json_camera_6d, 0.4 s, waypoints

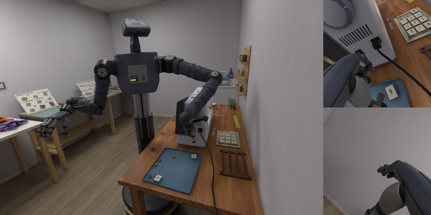R -505 137 751, 1 97 -24, -10 -24 -96, 96, tips 15 -12 123, 21 106 124, 4 106 125, -13 107 122, -28 104 102. L 208 204 982, 23 94 27, -18 31 -93, 32, tips 15 -14 108, 15 -80 109, 7 -43 74, -10 -40 66, -22 -39 60. Base. Camera 644, -7 -95 -30
{"right": {"position": [-0.505, 0.137, 0.751], "rotation": [0.994, -0.037, -0.098, -0.104, -0.242, -0.965], "gripper": 0.096, "thumb": [0.015, -0.012, 0.123], "index": [0.021, 0.106, 0.124], "middle": [0.004, 0.106, 0.125], "ring": [-0.013, 0.107, 0.122], "little": [-0.028, 0.104, 0.102]}, "left": {"position": [0.208, 0.204, 0.982], "rotation": [0.957, -0.162, -0.242, -0.182, 0.314, -0.932], "gripper": 0.032, "thumb": [0.015, -0.014, 0.108], "index": [0.015, -0.080, 0.109], "middle": [0.007, -0.043, 0.074], "ring": [-0.010, -0.040, 0.066], "little": [-0.022, -0.039, 0.060]}, "base": [0.000, 0.000, 0.000]}

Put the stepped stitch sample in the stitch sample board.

{"right": {"position": [-0.505, 0.137, 0.751], "rotation": [0.994, -0.037, -0.098, -0.104, -0.242, -0.965], "gripper": 0.096, "thumb": [0.015, -0.012, 0.123], "index": [0.021, 0.106, 0.124], "middle": [0.004, 0.106, 0.125], "ring": [-0.013, 0.107, 0.122], "little": [-0.028, 0.104, 0.102]}, "left": {"position": [0.212, 0.315, 1.023], "rotation": [0.961, -0.158, -0.228, -0.170, 0.313, -0.934], "gripper": 0.033, "thumb": [0.015, -0.014, 0.108], "index": [0.015, -0.080, 0.109], "middle": [0.007, -0.043, 0.074], "ring": [-0.010, -0.040, 0.066], "little": [-0.021, -0.039, 0.060]}, "base": [0.000, 0.000, 0.000]}
